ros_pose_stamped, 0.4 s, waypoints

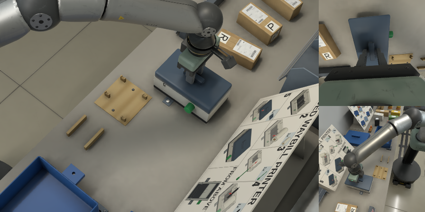R 580 -441 95, 0 0 -100, -100 0 0, 28. Base. Camera -92 -783 1245, 41 27 -87, 62 -78 5
pose: {position: {x: 0.5797, y: -0.4412, z: 0.0952}, orientation: {x: 0.707, y: -0.708, z: -0.001, w: 0.002}}
gripper: {position: 0.0280}
base: {forward: 0.0000, left: 0.0000, turn_left: 0.000}

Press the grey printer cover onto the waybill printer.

pose: {position: {x: 0.5795, y: -0.4412, z: 0.1062}, orientation: {x: 0.706, y: -0.708, z: 0.003, w: 0.003}}
base: {forward: -0.0004, left: 0.0000, turn_left: 0.000}
